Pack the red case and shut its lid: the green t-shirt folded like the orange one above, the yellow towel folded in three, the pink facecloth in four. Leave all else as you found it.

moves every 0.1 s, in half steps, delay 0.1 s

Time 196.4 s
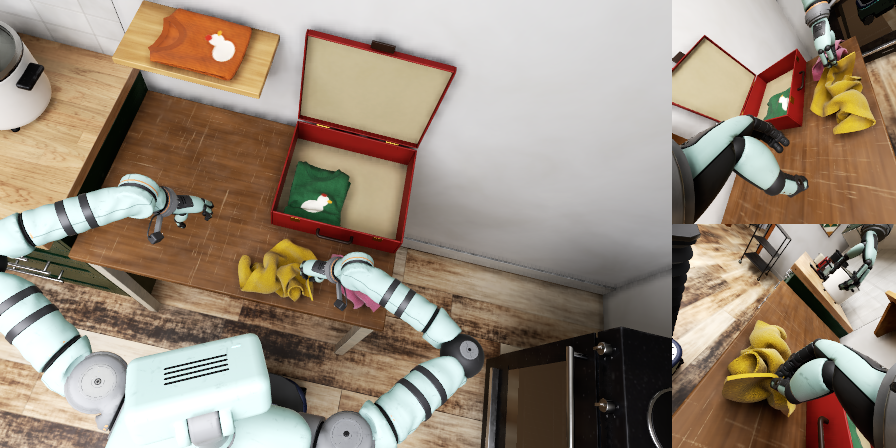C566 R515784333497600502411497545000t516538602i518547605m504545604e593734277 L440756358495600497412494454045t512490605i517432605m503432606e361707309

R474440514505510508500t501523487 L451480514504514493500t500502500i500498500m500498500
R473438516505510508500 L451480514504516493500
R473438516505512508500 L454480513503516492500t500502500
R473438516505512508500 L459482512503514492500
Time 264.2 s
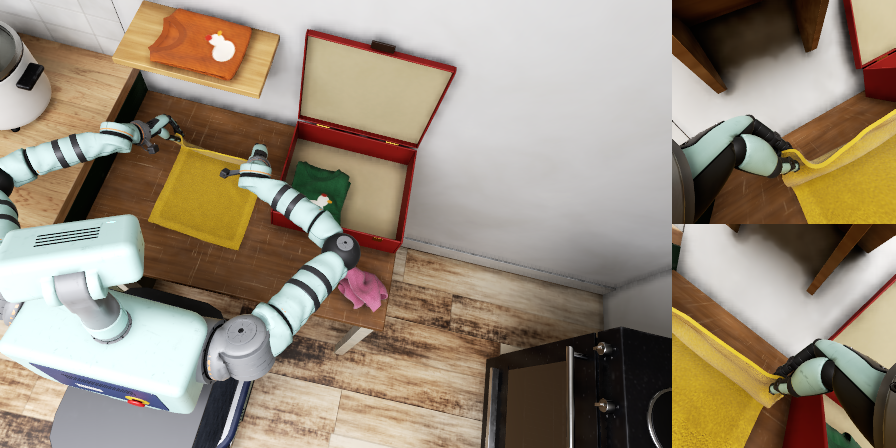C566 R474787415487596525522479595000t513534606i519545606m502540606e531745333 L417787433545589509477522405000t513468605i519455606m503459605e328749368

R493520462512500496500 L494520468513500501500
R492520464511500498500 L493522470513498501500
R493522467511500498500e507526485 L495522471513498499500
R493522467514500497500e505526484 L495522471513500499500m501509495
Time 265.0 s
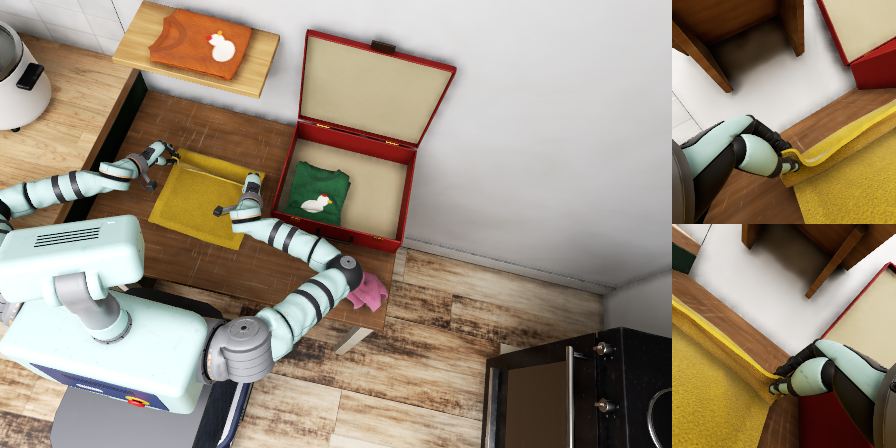C566 R470798402491591541521461590000t513534606i519545606m502540606e534758325 L414798420544585527479540411000t513468605i519454606m503459605e322765356

R495528471508500498500 L495528471508498503500
R494526472506500499500 L496526473506500502500
R500496500500500500500 L499496497500500500500
L498494499
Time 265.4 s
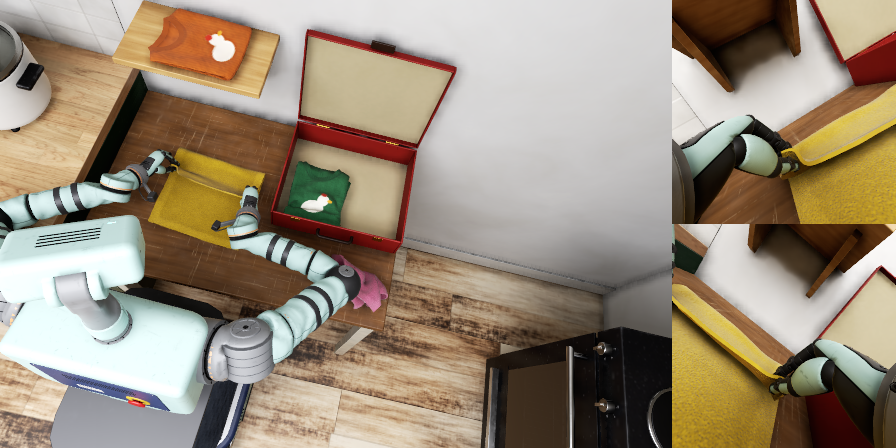C566 R470803397492589545521458588000t513534606i519545606m502540606e533763322 L414801418543585530479542412000t513468605i519455606m503459605e322768353

hold
hold
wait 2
Le501494506
Le501488510
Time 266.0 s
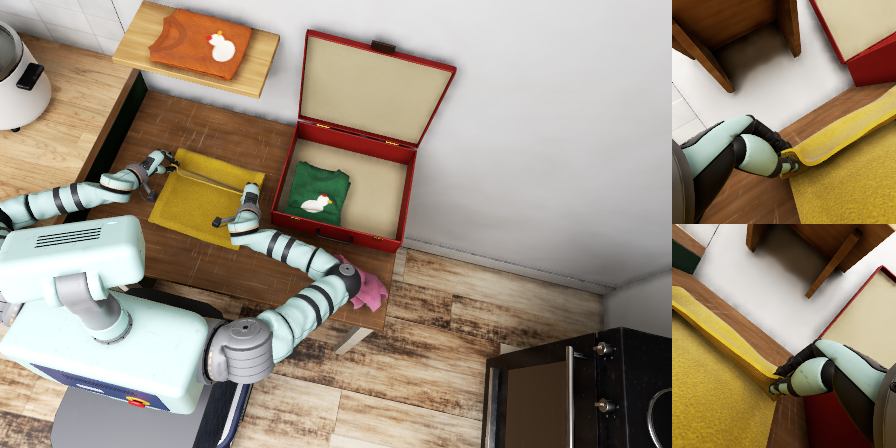C566 R470801399492589544521458588000t513534606i519545606m502540606e534762322 L414800418543585531479542412000t513468605i519455606m503459605e322768353

Le500484512
R499496497
hold
hold
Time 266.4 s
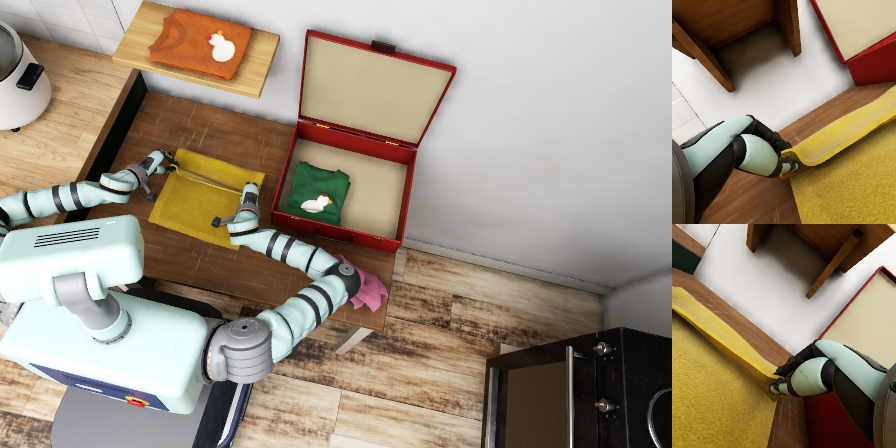C566 R470801399492589544521458588000t513534606i519545606m502540606e534762322 L413801418543585530479542412000t513468605i519455606m503459605e321766354

hold
hold
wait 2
Rt504534483i496477489m502490494 L501496498498498503500t504468483i497523489
R501498498497500501500t502524490i497483493m502494496 L501494498496498507500t502477490i497516493m501505497
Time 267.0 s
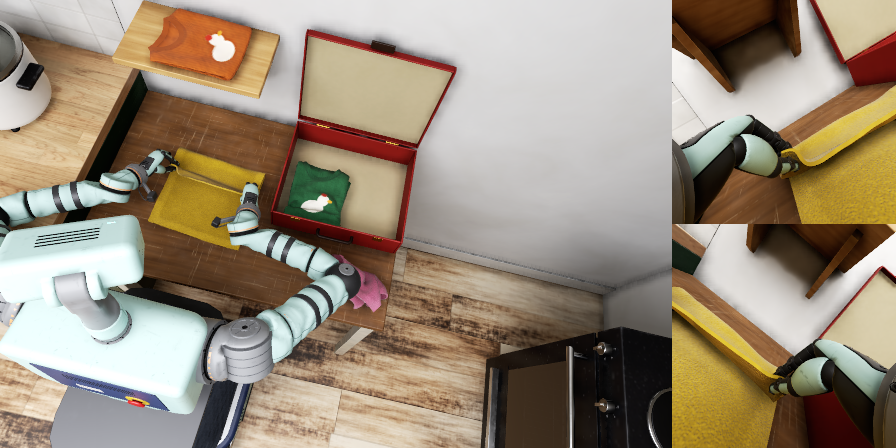C566 R470801399492589544521458588000t513534606i519545606m502540606e534762322 L413800418542586530479541411000t513468605i519454606m503459605e322766355

Rt500505497i498497498m501504499 Lt500496497i499501498m501495500
Rt499491499i499507499m500513500 Lt500509499i499489500m501486501
R499496497t499487498i499513499m500517499 Lt500512499i496486499m501484500
Rt500485498i498514498m500516499 Lt501513500i498485499m500487500
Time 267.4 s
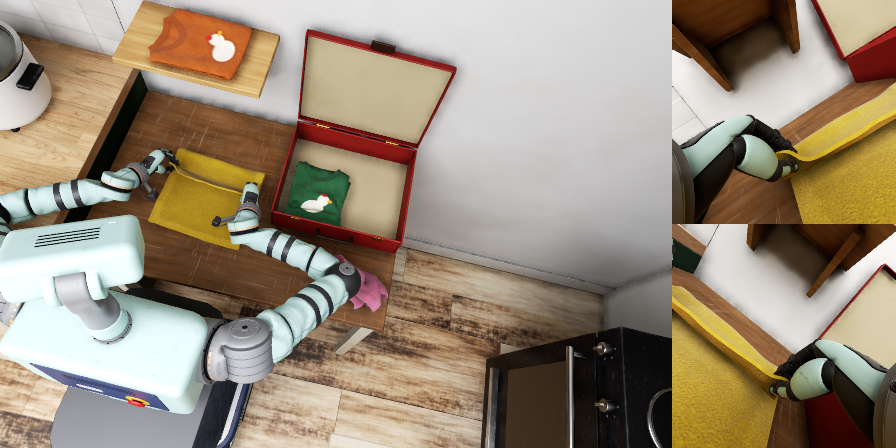C566 R470801399492590543521459589009t513529605i518550606m503550605e534761323 L413800418540587529479540411012t513473604i519448606m504448605e322765356

Rt500492499i499510499m500510499 Lt500506500i499494499m500495500
Rt500498500i499502500m500502500 Li500499500
Rm500499501 Lt500499500
Rm500498501 Lm500501500
Ri501498500 Li500501500
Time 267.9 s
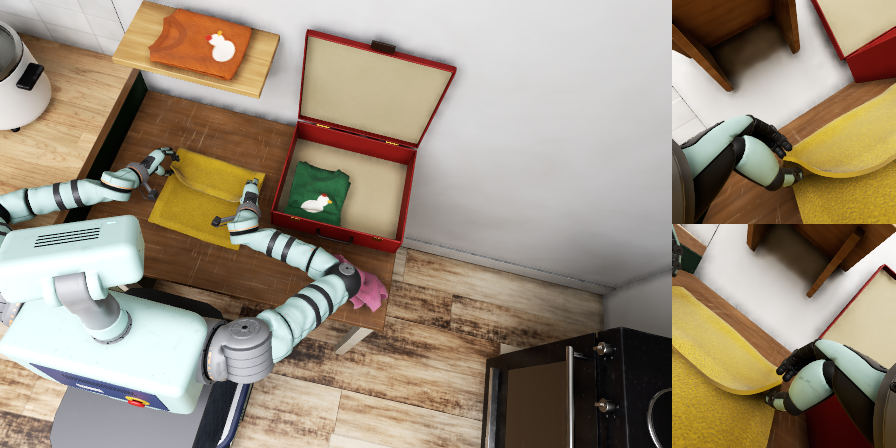C566 R470801399492590543521459589024t513521604i517558605m504558605e534761323 L413800418540587529479540411024t513479604i518443605m504443605e322765356

Rm500499500 L500498496
R500496493498500499500 L500498493499500502500
R498498489496500500500i500501500m500501500 L500498488498498503500
R497498486491500499500i500501500 L500498486496498507500
R497496486490500501500t500498500i500502500m500502500 L500496486494498510500t500502500i500498500m500498500
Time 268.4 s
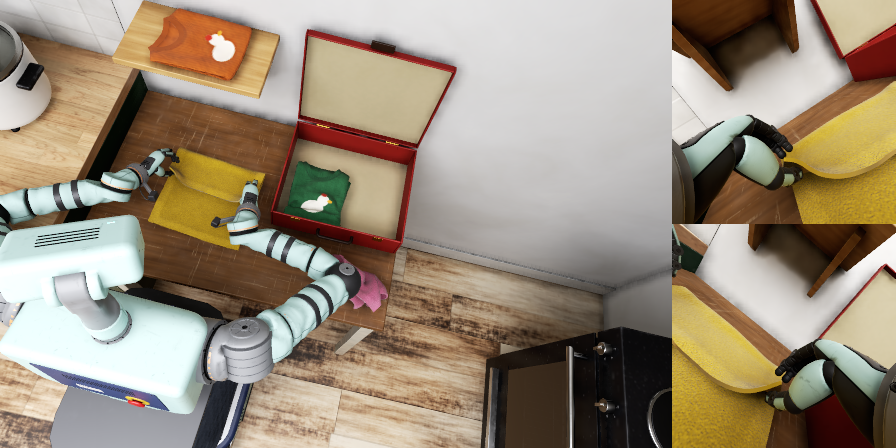C566 R470801398492591542521461590023t513522604i518557605m504557605e534761323 L413800417539588529479539410023t513478604i518443605m504443605e322765356

R496496483490502501500 L499496483492496509500
R496496483489502498500t500497500i500503500m500502500 L498496480492496509500t500503500i500497500m500497500
R495496482488500500500i500502500 L498496477491498511500
R494496480488500500500t500497500i500503500m500503500 L499496476491498511500t500503500i500497500m500497500
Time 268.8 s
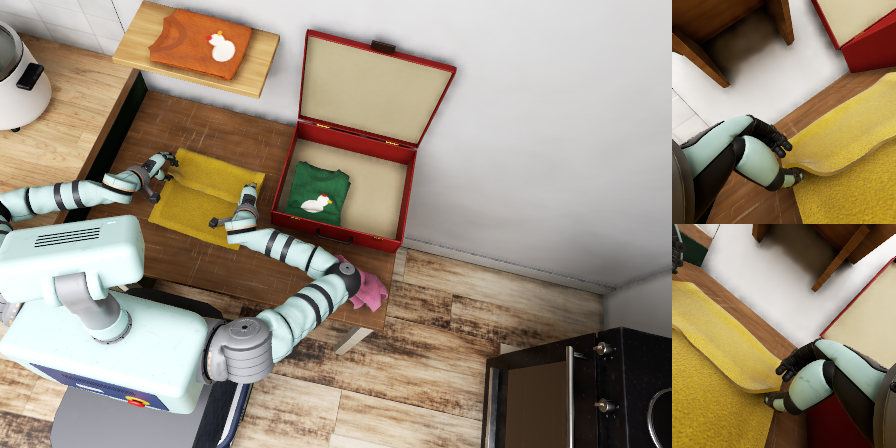C566 R469801394493594533522469593027t512520604i518559605m504559605e534761323 L413801413531592524478531407027t513480604i518441605m504441605e323763358

R495496478488502497500m500502500 L499496476491498511500
R493496477488502497500t500498500i500502500m500502500 L497494475491498511500t500502500i500498500m500498500
R492492479488502500500 L496492473491498511500
R491488477487502499500t500498500i500502500m500502500e497488512 L497490472491500511500t500502500i500498500m500498500
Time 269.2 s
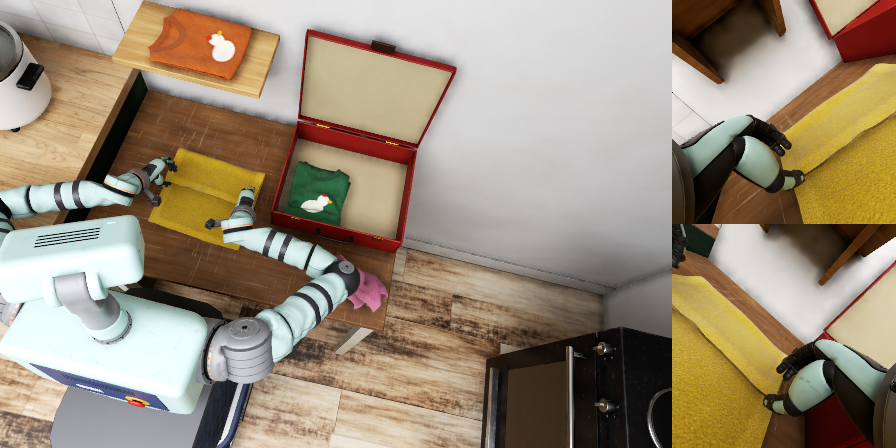C566 R467801389494597525522477595032t512517604i518562605m504562605e533761324 L412800407523596518478523405032t512483604i518438605m504438605e324762359

R490484475488500497500 L498486470491500511500
R491482473489500495500t500498500m500502500 L498482470491498511500t500502500i500498500m500498500
R490480470486502496500 L498480470491498511500e509482515
R491478473488502497500 L498482470492498509500
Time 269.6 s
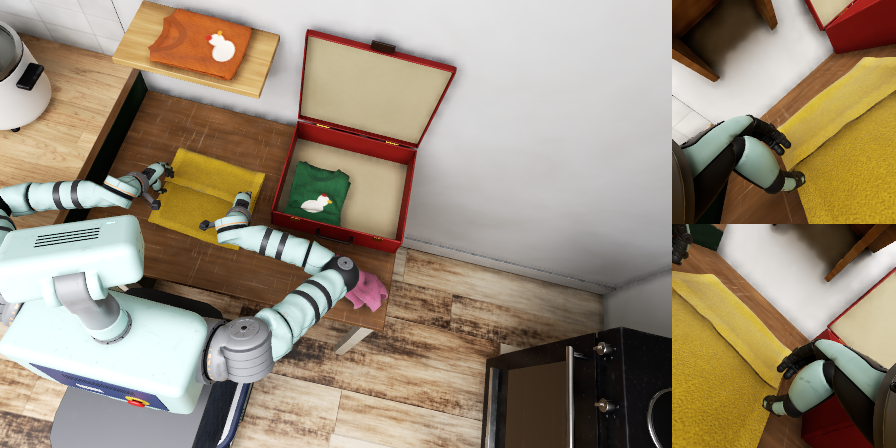C566 R465799384496599517522485596035t512516604i518563605m504563605e532759326 L411798402516598512477516404035t512484604i518437605m504437605e324760360

R494486484 L498486480494500506500
R497494493 L501494491
hold
hold
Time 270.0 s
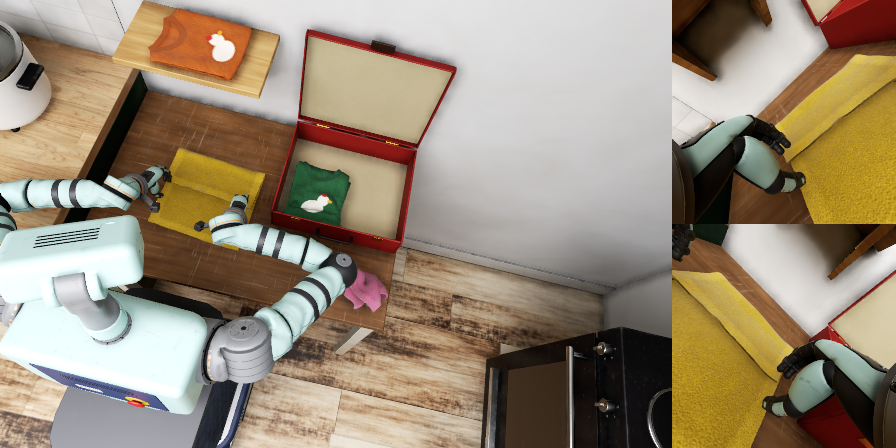C566 R464796381497599511523490597036t512515604i518564605m503564605e531757328 L410796398512599508477510403036t512485604i518436605m504436605e325758362

hold
hold
R499490497e498506496 L499490497e502504497
R499476497e490514482 L499474497e504506486
R499460497e482514469 L499458497e509500475
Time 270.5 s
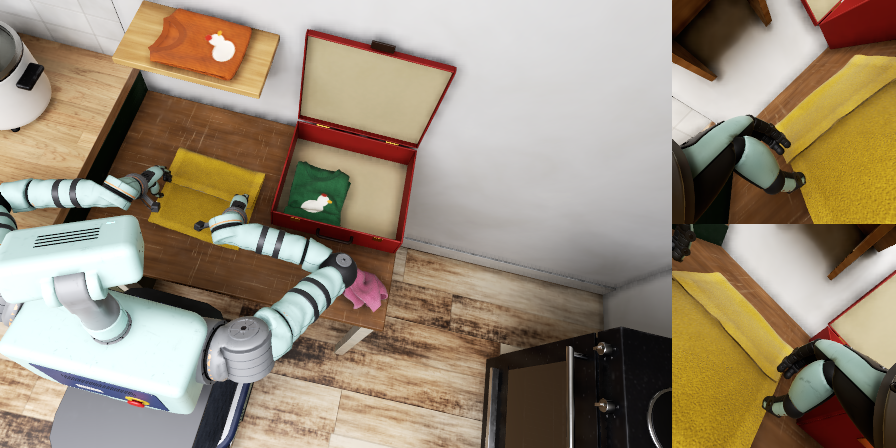C566 R464795381497599511523490597036t512515604i518564605m503564605e530759326 L411795398512599507477510403036t512485604i518436605m504436605e326758361

R500448496e478506464 L500448496e511492471
R500448496e473506464 L500448496e513490473
R501454498e468510465 L501454498e514490474
R500466500e464514463 L500466500e514492474
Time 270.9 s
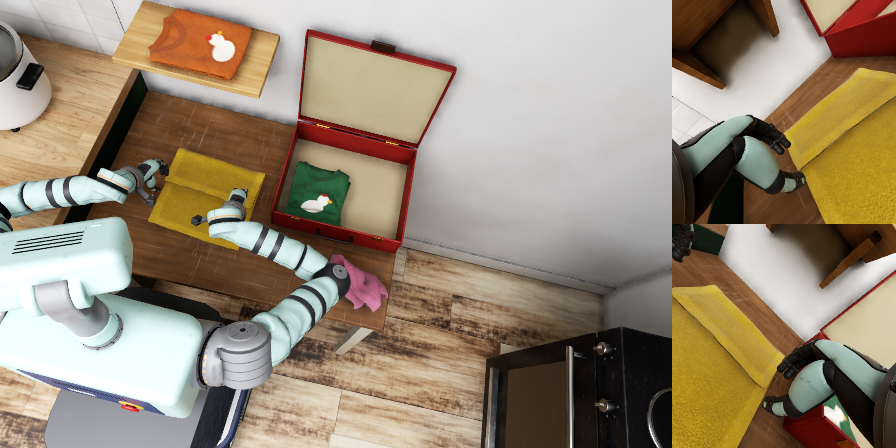C566 R464785380497599511523490597036t512515604i518564605m503564605e526760321 L410785397512599507477510403036t512485604i518436605m504436605e327756356

R500484500e461524461 L500484500e513504473
R501498498500500500500e468530472 Le512514481
Re483520489 L501500498
hold
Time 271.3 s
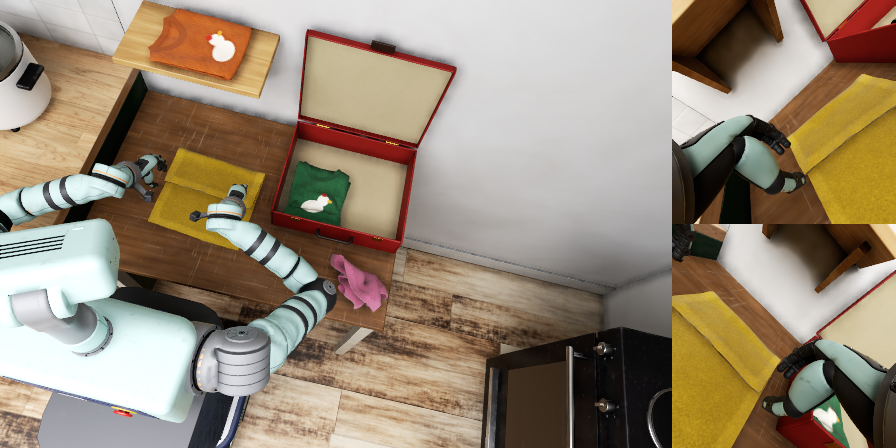C566 R464781380497599510523490597036t512515604i518564605m503564605e518765313 L410781398512599507477510403036t512485604i518436605m504436605e330757351

hold
hold
Le495482511
Le487454525
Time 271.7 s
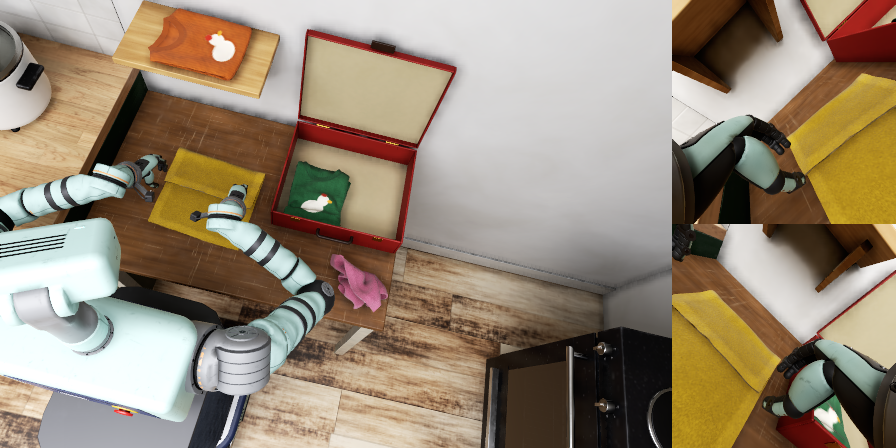C566 R464781381497599511523490597036t512515604i518564605m503564605e518766313 L411781398512599507477510403036t512485604i518436605m504436605e330757351

Le483434534
Le485426535
Le490428531
Le494450520
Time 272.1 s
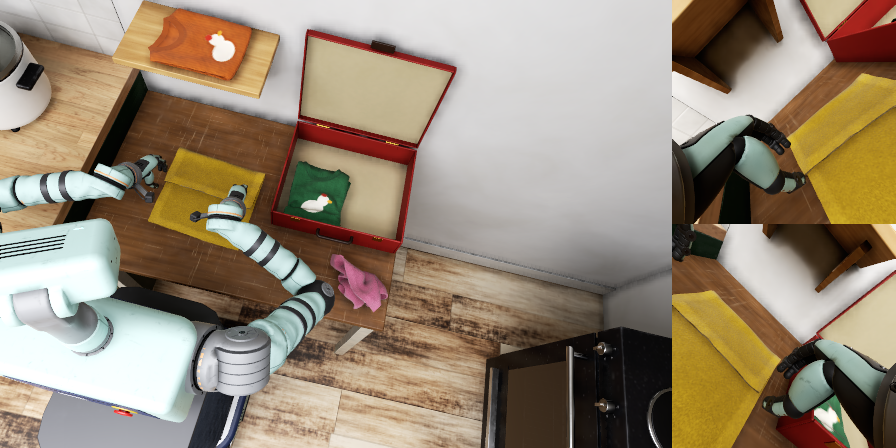C566 R464781381497599511523490597036t512515604i518564605m503564605e518765313 L411781398512599508477510403036t512485604i518436605m504436605e326741359

hold
hold
hold
hold
